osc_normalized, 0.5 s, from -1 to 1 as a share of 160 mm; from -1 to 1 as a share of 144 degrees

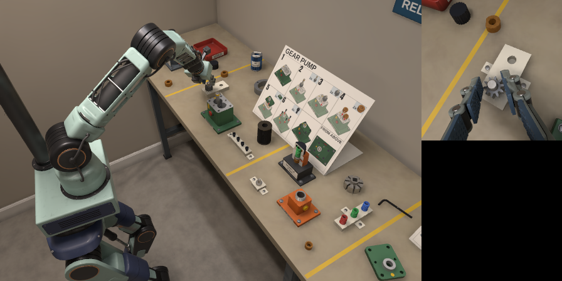R 589 423 932, 39 48 -79, 76 -64 -1, 32. Base. Camera 200 -762 1805, 21 67 -71, 93 -36 -6

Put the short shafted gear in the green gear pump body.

[-0.001, 0.001, -0.003, 0.000, 0.000, 0.000, 1.00, 0.000, 0.000, 0.000]
